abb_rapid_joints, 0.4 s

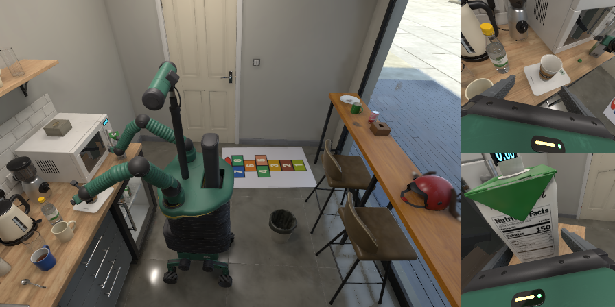R joints -4 45 1 99 -95 54 139, 639 -350 1006, 47 -75 -45, -84 -54 0, 110. L joints 73 25 56 111 35 37 -89, 551 252 1107, 55 -47 -69, -65 -76 0, 110. Torso joints 660. Base. Camera -323 1136 2176, 4 -78 -63, -100 -6 0
T_ROB_R: MoveAbsJ [-4.4,44.8,1.3,99.1,-94.7,53.5,138.5], vmax, fine, tool0;
T_ROB_R: g_MoveTo 110.0;
T_ROB_L: MoveAbsJ [73.2,25.0,56.1,111.3,34.7,36.9,-89.5], vmax, fine, tool0;
T_ROB_L: g_MoveTo 109.8;
Set_torso [660.4];
Set_base [0.0,0.0,0.0];

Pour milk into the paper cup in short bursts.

T_ROB_R: MoveAbsJ [-4.4,44.5,1.3,99.5,-94.8,53.5,138.6], vmax, fine, tool0;
T_ROB_L: MoveAbsJ [73.0,24.6,56.1,111.0,34.8,37.2,-89.1], vmax, fine, tool0;
Set_base [0.0,0.1,0.0];
